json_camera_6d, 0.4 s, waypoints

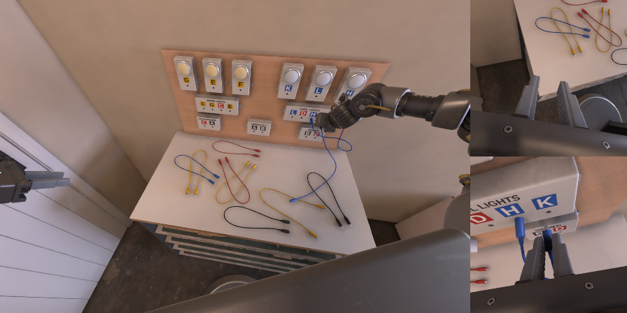R 384 -140 786, 11 -1 99, 99 12 -10, 11. L -478 61 484, 39 6 92, 82 44 -37, 25. Base. Head -13 50. Camera 747, 0 -64 -77
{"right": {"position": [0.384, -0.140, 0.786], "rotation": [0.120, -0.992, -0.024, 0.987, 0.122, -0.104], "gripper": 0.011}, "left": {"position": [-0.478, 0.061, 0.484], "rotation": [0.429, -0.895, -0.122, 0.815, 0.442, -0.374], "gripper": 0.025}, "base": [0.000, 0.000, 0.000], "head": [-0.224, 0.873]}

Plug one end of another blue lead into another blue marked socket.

{"right": {"position": [0.391, -0.146, 0.789], "rotation": [0.114, -0.993, -0.040, 0.988, 0.117, -0.096], "gripper": 0.000}, "left": {"position": [-0.477, 0.061, 0.484], "rotation": [0.429, -0.895, -0.122, 0.815, 0.442, -0.374], "gripper": 0.025}, "base": [0.000, 0.000, 0.000], "head": [-0.223, 0.873]}
